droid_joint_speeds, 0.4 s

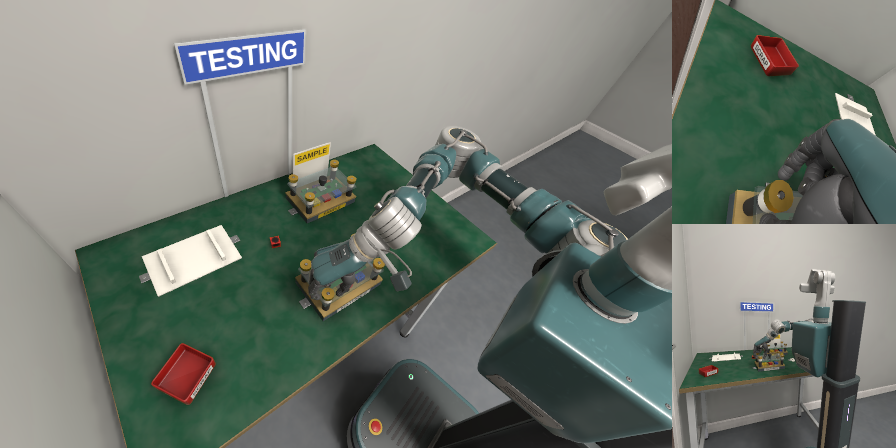R joints 89 19 -87 120 63 -67 50, 393 154 872, 0 0 -100, 55 83 0, 20, tips 15 22 124, 15 72 126, 6 44 74, -10 40 66, -22 39 59. Torso joints 557. Base. Camera 212 425 1460, 39 -54 -75, -73 -68 12

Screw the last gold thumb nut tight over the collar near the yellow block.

[0.01, -0.05, -0.01, 0.05, -0.16, -0.19, 0.37, 0.88, 0.000, 0.018, 0.001, 0.000, -0.020, 0.000, 0.000, 0.000, 0.000, 0.000, 0.000, 0.000, 0.000, 0.000, 0.000, 0.000, 0.000, 0.000, 0.000]
